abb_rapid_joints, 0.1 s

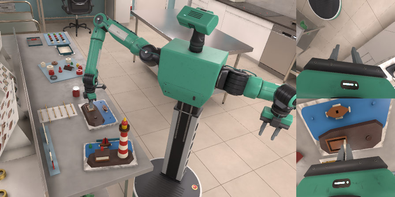R joints 38 109 -92 121 -105 38 -126, 221 -577 75, 1 1 -100, 58 82 1, 5. L joints 106 100 -78 134 -71 111 -143, 306 449 411, 0 -2 -100, 1 100 -2, 40. Torso joints 809. Base. Camera 1270 295 1085, -76 -33 -56, -46 88 10
T_ROB_R: MoveAbsJ [38.3,109.2,-91.8,120.9,-105.4,37.7,-126.1], vmax, fine, tool0;
T_ROB_R: g_MoveTo 5.0;
T_ROB_L: MoveAbsJ [105.8,99.8,-78.2,134.3,-71.0,110.6,-142.7], vmax, fine, tool0;
T_ROB_L: g_MoveTo 39.9;
Set_torso [809.4];
Set_base [0.0,0.0,0.0];

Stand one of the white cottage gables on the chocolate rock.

T_ROB_R: MoveAbsJ [38.2,109.0,-91.9,120.7,-105.4,37.5,-126.2], vmax, fine, tool0;
T_ROB_R: g_MoveTo 0.2;
Set_base [0.1,0.2,0.0];
